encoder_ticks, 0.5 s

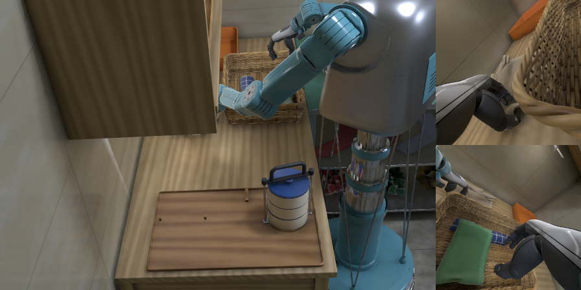R joints 31 30 -50 114 15 -81 47, 443 -119 188, 0 0 -100, 99 15 0, 48, tips 15 15 124, 21 78 125, 4 78 125. L joints 39 19 -58 53 9 -34 52, 570 200 16, 9 0 -100, -100 -1 -9, 32, tips 15 -25 124, 21 -72 125, 4 -72 125. Torso joints 454. Base. Camera -557 1360 1221, 53 -57 -63, -77 -63 -7
2399,2387,1477,3347,2222,1121,2584,48,15,15,124,21,78,125,4,78,125,2488,2263,1392,2646,2147,1661,2645,32,15,-25,124,21,-72,125,4,-72,125,454,0,0,2048

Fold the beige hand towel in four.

2399,2387,1478,3348,2222,1120,2584,48,15,15,124,21,78,125,4,78,125,2485,2262,1392,2643,2144,1663,2647,0,19,-57,113,20,-50,119,5,-61,122,454,0,0,2048
